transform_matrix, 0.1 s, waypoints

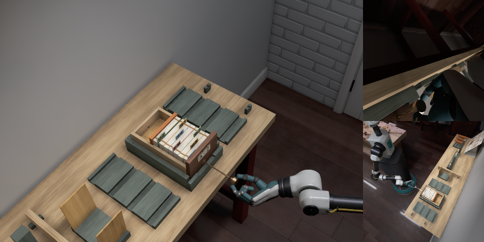R 446 -345 916, 95 -30 0, 26 81 -53, 12, tips 15 28 124, 15 67 125, 6 43 74, -10 40 66, -22 39 60. Base. Camera 305 369 2123, 26 -58 -78, -94 -34 -6
matrix: -0.162 0.258 0.952 0.446 -0.505 0.808 -0.305 -0.345 -0.848 -0.530 0.000 0.916; gripper: 0.012; thumb: 0.015 0.028 0.124; index: 0.015 0.067 0.125; middle: 0.006 0.043 0.074; ring: -0.010 0.040 0.066; little: -0.022 0.039 0.060
base: 0.000 0.000 0.000

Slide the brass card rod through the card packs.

matrix: -0.166 0.260 0.951 0.446 -0.500 0.809 -0.309 -0.345 -0.850 -0.527 -0.004 0.916; gripper: 0.008; thumb: 0.015 0.032 0.124; index: 0.015 0.063 0.125; little: -0.022 0.040 0.059
